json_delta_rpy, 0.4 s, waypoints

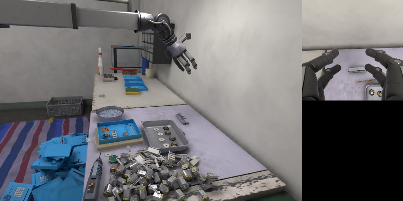R 833 -687 272, 45 -46 -76, -72 -70 0, 52, tips 18 -34 147, 18 34 147, -18 34 147, -18 -33 147. Camera 8 -934 415, 82 44 -36, 49 -87 5

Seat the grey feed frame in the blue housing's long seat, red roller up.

{"arm": {"position": {"x": 0.0, "y": 0.1, "z": -111.1}, "rotation": {"roll": 0.8, "pitch": 0.8, "yaw": 0.0}, "grip": 0.42, "thumb": {"thumb_x": 0.0, "thumb_y": 0.1, "thumb_z": 0.0}, "index": {"index_x": 0.0, "index_y": 0.3, "index_z": 0.0}, "middle": {"middle_x": 0.0, "middle_y": 0.3, "middle_z": 0.0}, "ring": {"ring_x": 0.0, "ring_y": -0.3, "ring_z": 0.1}}}
